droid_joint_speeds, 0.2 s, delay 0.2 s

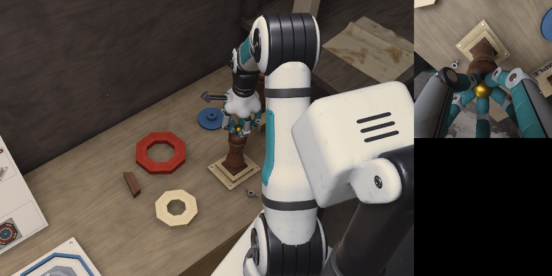R joints 48 34 107 0 39 60, 402 -384 206, 0 1 -100, -32 -95 0, 19, tips 0 -18 146, 17 -6 146, 11 14 147, -10 14 146, -16 -6 146. Torso joints 813. Base. Camera -62 455 1311, 36 -52 -77, -80 -59 3

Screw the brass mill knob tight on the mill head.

[0.01, -0.01, 0.01, 0.02, -0.01, 1.88, 0.97, 0.000, 0.000, 0.000, 0.000, 0.000, 0.000, 0.000, 0.000, 0.000, 0.000, 0.000, 0.000, 0.000, 0.000, 0.000, 0.000, 0.000, 0.000, 0.00]
